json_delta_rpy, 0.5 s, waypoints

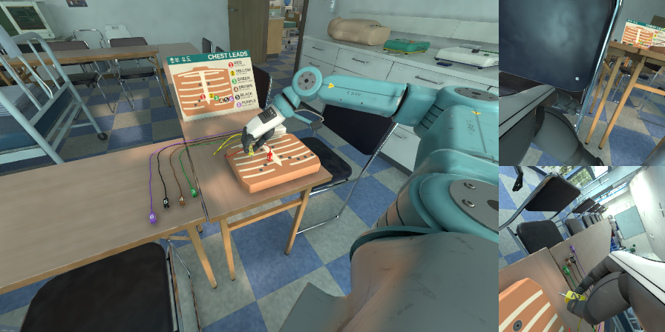R 500 -392 858, 35 2 -93, 30 94 13, 1, tips 17 35 123, 17 58 125, 6 45 63. L 208 114 569, 6 -82 -56, -100 -7 -1, 96, tips 15 12 123, 21 -106 124, 4 -106 125. Base. Head -48 42. Camera 209 -62 1186, 50 -55 -67, -74 -67 0

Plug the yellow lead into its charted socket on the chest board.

{"right": {"position": {"x": -23.2, "y": -90.8, "z": -5.2}, "rotation": {"roll": -13.1, "pitch": -26.5, "yaw": 19.0}, "grip": 0.00, "thumb": {"thumb_x": 2.4, "thumb_y": 16.9, "thumb_z": -6.6}, "index": {"index_x": 2.1, "index_y": -17.2, "index_z": -7.2}, "middle": {"middle_x": 0.0, "middle_y": 0.1, "middle_z": 0.0}}, "base": {"forward": -0.1, "left": 0.2, "turn_left": 0.0}}
